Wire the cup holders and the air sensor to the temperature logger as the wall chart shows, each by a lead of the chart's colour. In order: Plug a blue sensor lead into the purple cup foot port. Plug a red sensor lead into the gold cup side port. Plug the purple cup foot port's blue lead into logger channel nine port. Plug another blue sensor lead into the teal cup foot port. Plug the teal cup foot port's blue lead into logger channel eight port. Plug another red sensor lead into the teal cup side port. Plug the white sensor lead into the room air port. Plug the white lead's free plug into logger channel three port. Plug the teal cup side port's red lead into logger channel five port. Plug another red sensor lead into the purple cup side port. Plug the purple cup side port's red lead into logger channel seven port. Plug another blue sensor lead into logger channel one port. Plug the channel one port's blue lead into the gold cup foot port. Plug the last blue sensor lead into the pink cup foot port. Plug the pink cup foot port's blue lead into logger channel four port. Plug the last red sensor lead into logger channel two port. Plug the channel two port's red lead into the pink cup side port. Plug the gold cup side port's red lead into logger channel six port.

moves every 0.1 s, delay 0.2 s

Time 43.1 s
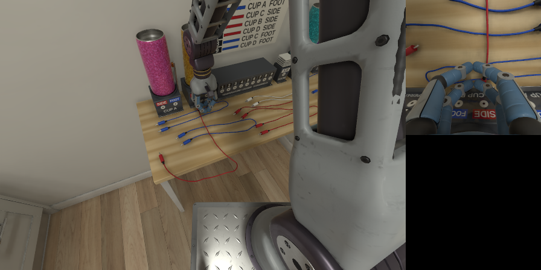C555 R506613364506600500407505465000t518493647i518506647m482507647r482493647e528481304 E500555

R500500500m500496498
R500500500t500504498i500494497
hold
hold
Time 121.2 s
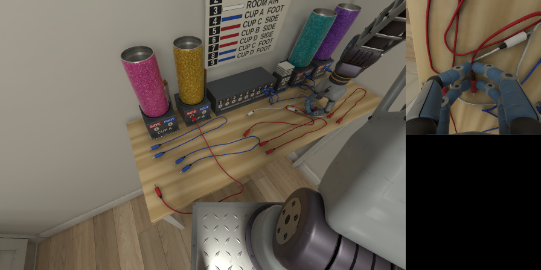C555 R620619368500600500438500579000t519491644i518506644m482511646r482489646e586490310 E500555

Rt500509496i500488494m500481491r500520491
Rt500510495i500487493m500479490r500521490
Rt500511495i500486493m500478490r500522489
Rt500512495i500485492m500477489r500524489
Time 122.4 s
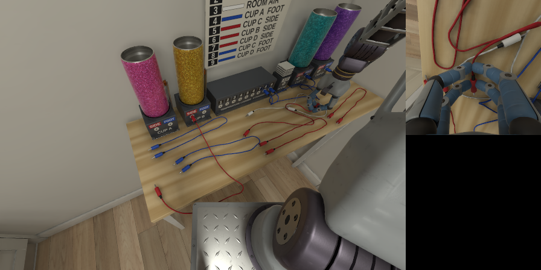C555 R621612370501600501429500570000t519493644i518505643m482511646r482489646e584487307 E500555

R508482531500454497500t500515492
R509490537500452496500
R508500541499452496500
R507508541499453496500
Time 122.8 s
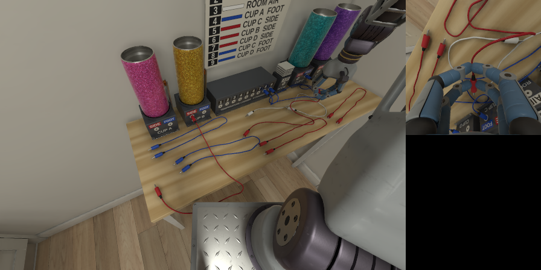C555 R623604379503600502403503526000t519492645i518504643m482511646r482489646e583487308 E500555

R504513536499460496500
R501514530499469497500
R497513523499481498500
R496512517500491499500
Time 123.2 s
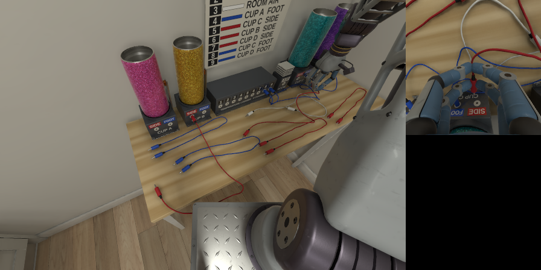C555 R625608396507600503408508462000t519492645i518504643m482511646r482489646e585498320 E500555

R497507510
hold
hold
hold
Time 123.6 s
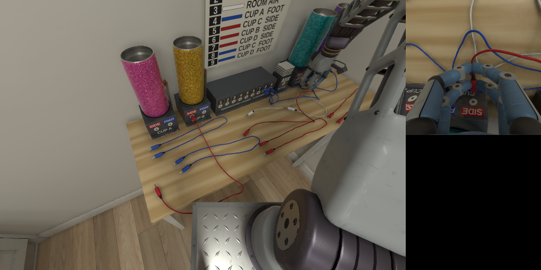C555 R624612401507600504411508455000t519492645i518504643m482511646r482489646e585502324 E500555

R499499502502500501500
R498499505504501501500
R498499507503501501500
R497500507
R497500507
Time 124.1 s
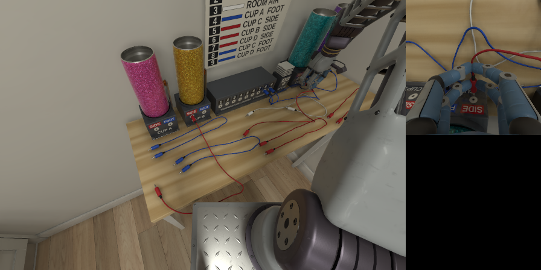C555 R624611402506600507411509456000t519492645i518504643m482511646r482489646e585501323 E500555

R497500506
R498500505
R498500504
R498500503
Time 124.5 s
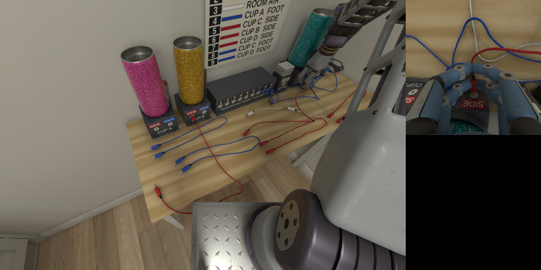C555 R623611405506600507411509456000t519492645i518504643m482511646r482489646e585502325 E500555

hold
hold
hold
R498500504t500519489i500476485m500467480r500534480
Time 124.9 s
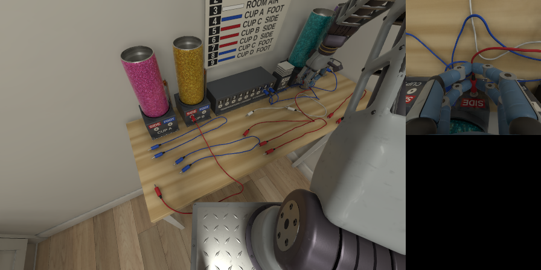C555 R622611405506600507411509456000t519492645i518504643m482511646r482489646e584503325 E500555

R497500506t500520488i500475484m500466479r500535479
R497501508m500465479r500535478
R496500508t500521488
R495500510i500475484
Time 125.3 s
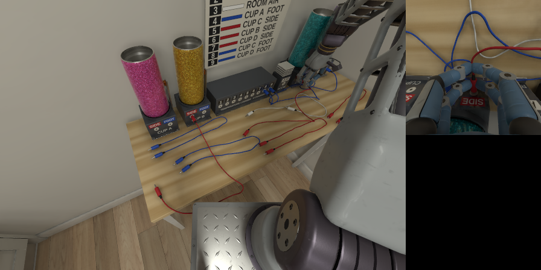C555 R622611406506600507410509456000t519492645i518503643m482511646r482490646e584504326 E500555

R495499511
hold
Rm500465478
R499501502
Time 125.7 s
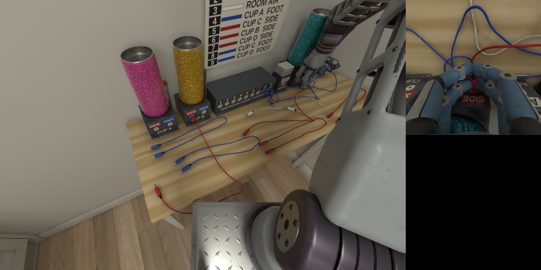C555 R621611408506600506410508456000t519493645i518503643m482511646r482490646e584505327 E500555

R501501498
hold
hold
hold
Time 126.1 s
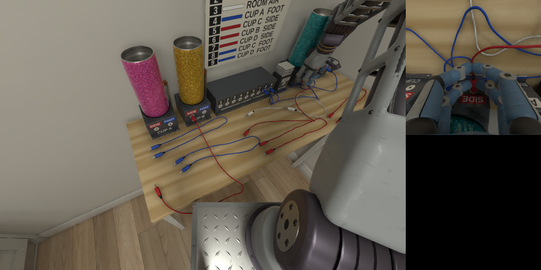C555 R621611407506600507410509456000t519493645i518503643m482511646r482490646e584504326 E500555

Rt500518490i500478486m500468481r500532481
Rt500508496i500491495m500482491r500518491
Rt500495501i500507503m500499499r500500499
Rt500491502i500513504m500506501r500494501
Rt500490502i500515504m500507501r500493501
Rt500494501i500510502m500506501
Ri500503500m500503500r500497500
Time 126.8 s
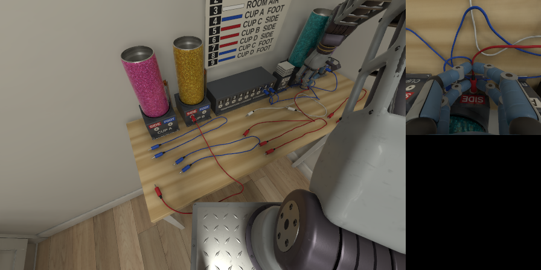C555 R621611407506600507411509456009t519486646i518511646m482514646r482486646e584504326 E500555

Rm500501500r500499500
Rt500501500i500499500m500499500r500501500
hold
R500494496500499500500
R499483489499497500500
R494477477499493501500t500497500i500502500m500502500r500498500
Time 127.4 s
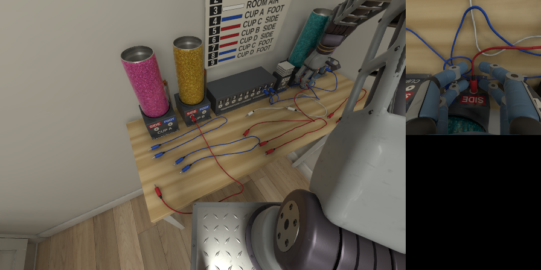C555 R621611407506600507411509456018t519483647i518517647m482517647r482483647e584503326 E500555

R487479465498488501500
R480485456497485501500i500502500
R476491454496484501500
R475498453496485501500
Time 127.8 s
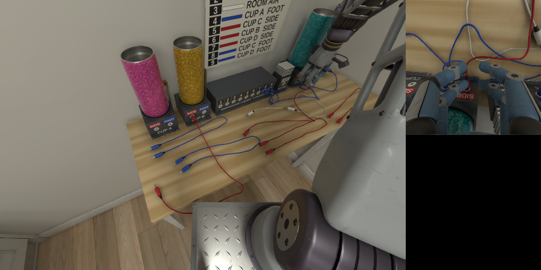C555 R618603397505600506416507446022t519481647i518518647m482518647r482482647e580492316 E500555

R475501453497485502500
R477505457497485502500
R480508463497485502500
R485512473497488501500
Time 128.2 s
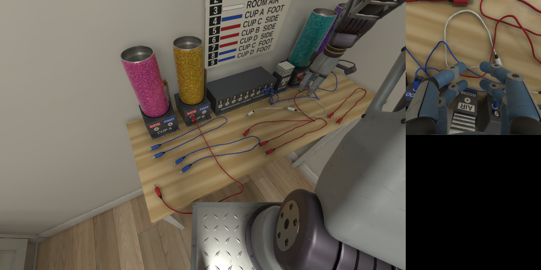C555 R608602377502600503430503429023t519480647i518519647m482519647r482481647e575482305 E500555

R491514483498492501500
R495513492499496501500
hold
hold
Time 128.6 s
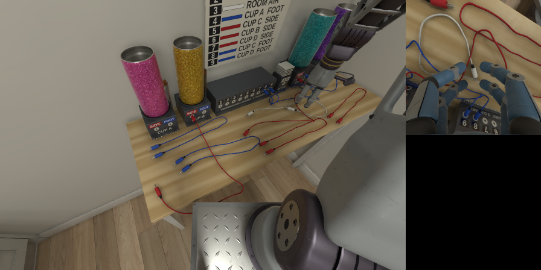C555 R603607367500600500441500419023t519480647i518519647m482519647r482481647e574481303 E500555

hold
R494506505501496502500t500502500i500499500m500499500r500501500
R492507506502495502500
hold
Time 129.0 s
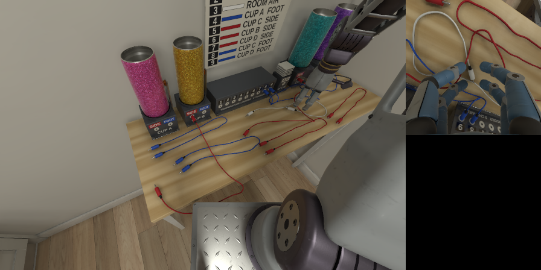C555 R602608368499600501443500418022t519481647i518519647m482519647r482481647e574481304 E500555

R499500501
hold
hold
hold
R494504505499500500500t500498500i500501500m500501500r500499500
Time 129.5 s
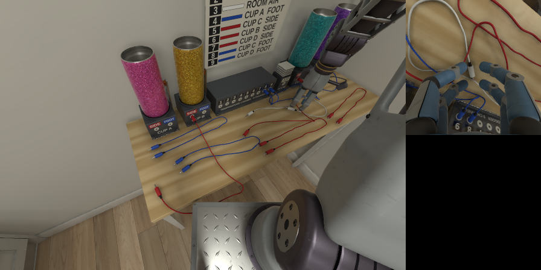C555 R600610369498600502445501416020t519482647i518518647m482518647r482482647e574481305 E500555

R489509510498501499500
R486514513
R488514511499501499500
R493513507
R498512502
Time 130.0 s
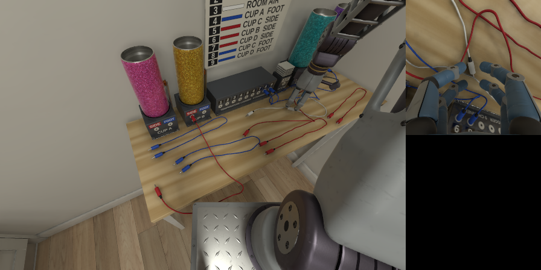C555 R596614372499600500445500417023t519480647i518519647m482519647r482481647e573485310 E500555

R505508497
R510504493
R514502491
R515503491t500502500i500499500m500499500r500501500
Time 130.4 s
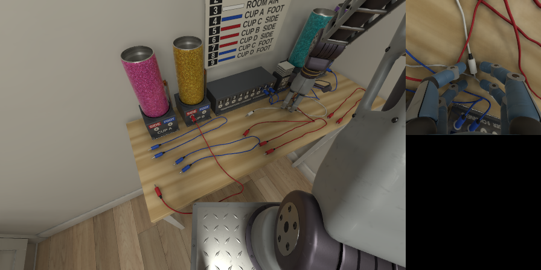C555 R596618373499600500444499417023t519480647i518519647m482519647r482481647e574486311 E500555

R517504491
R516502492i500498500m500498500r500502500
R510502494t500503499i500495498m500495498r500505498
R502502497t500502500i500498500m500498500r500502500
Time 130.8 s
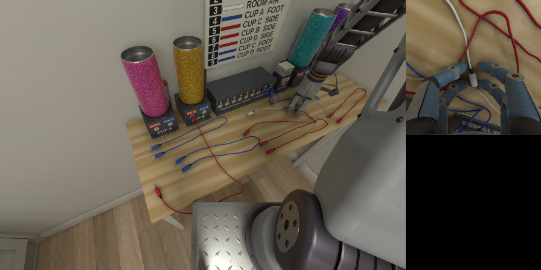C555 R603619369499600500444499417020t519482647i518518647m482518647r482482647e578486310 E500555

R499503499t500505500i500496500m500496500r500505500
R498502500i500497501m500497501
Rt500501500i500499500m500499500r500501500
R499503500t500508497i500488495m500487495r500512495
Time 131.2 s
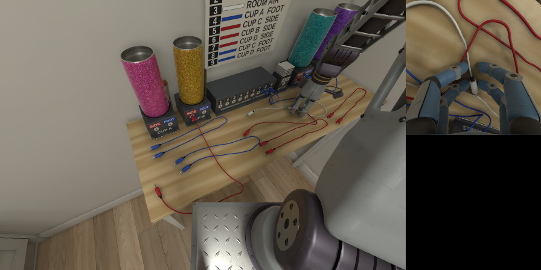C555 R604619368499600500444500417013t519486646i518515646m482515646r482486647e578486310 E500555

Rt500515493i500478489m500478489r500523489
Rt500517492i500476488m500474487r500526487
Rt500510495i500486493m500479490r500521490
Rt500507497i500490496m500483493r500517493
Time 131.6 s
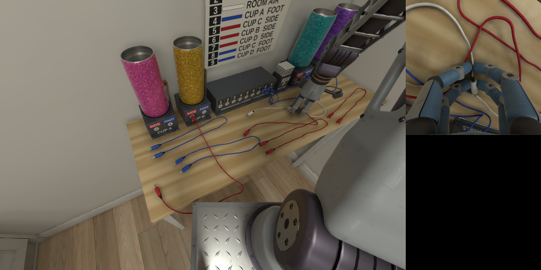C555 R604620368499600500444499417000t519492644i518505643m482512645r482489645e578486310 E500555

Ri500491496m500484493r500516493
Rt500506498i500492497m500484494r500515494
R499499500m500485494
R499493500t500505498i500493497m500486495r500514495
R500488500t500509496i500488495m500481492r500519492
R500490500t500515491i500479488m500472485r500528485
